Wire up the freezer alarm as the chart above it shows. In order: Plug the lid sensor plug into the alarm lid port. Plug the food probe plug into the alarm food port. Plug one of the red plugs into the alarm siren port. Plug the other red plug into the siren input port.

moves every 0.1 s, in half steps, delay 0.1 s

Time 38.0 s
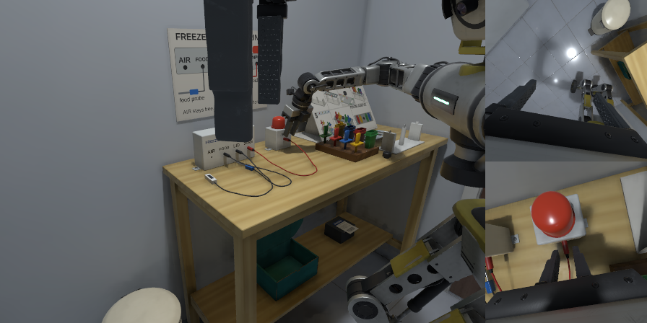C521 R547579518478593530581500559025e631522509 L503513304500600500526500597110e568477278

R544456441
R543470443
R537478449
R529484459
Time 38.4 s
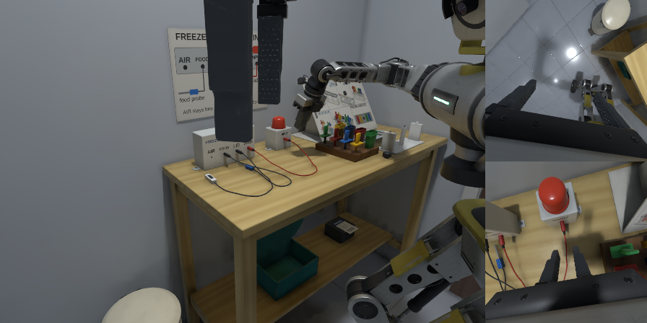C521 R556568507477593530581500559025e638524508 L503513304500600500526500597110e568477278

R521488469
R512494483
hold
hold
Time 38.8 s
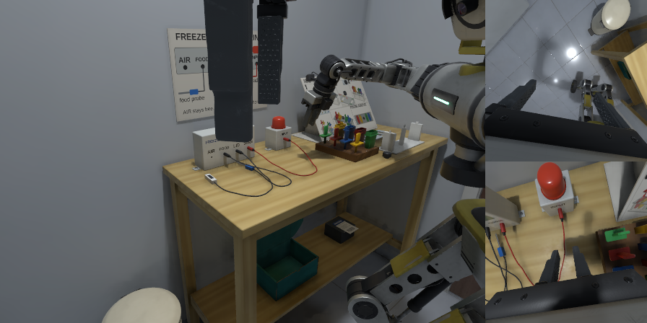C521 R560566500478593530581500559025e640525508 L503513304500600500526500597110e568477278

hold
hold
hold
hold
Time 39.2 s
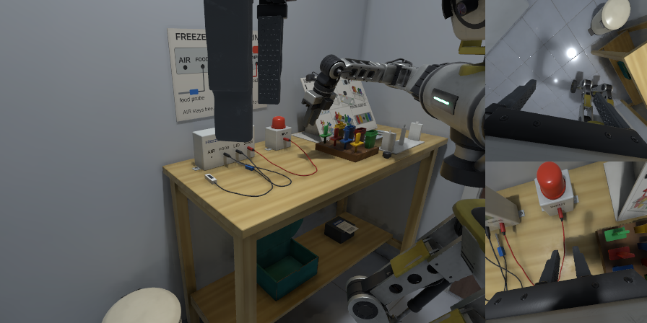C521 R560566500478593530581500559025e640525508 L503513304500600500526500597110e568477278

hold
hold
hold
hold
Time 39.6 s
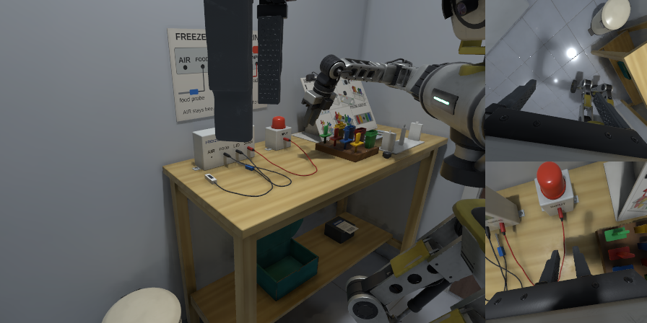C521 R560566500478593530581500559025e640525508 L503513304500600500526500597110e568477278

done
